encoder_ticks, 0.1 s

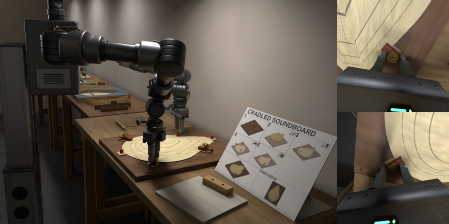R joints 90 21 -128 112 -54 -14 -143, 423 -185 60, 0 0 -100, 64 77 0, 38. L joints 73 8 -85 44 -79 -13 138, 624 159 60, 0 0 -100, -24 97 0, 38. Torso joints 919. Base. Camera 164 -1447 593, 23 94 -26, 97 -23 4
3069,2287,589,3322,1434,1891,416,38,2876,2142,1076,2550,1152,1896,3615,38,919,0,0,2048

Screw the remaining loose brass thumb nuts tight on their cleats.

3073,2285,580,3322,1443,1893,332,38,2881,2141,1058,2551,1158,1910,3707,38,920,0,0,2048
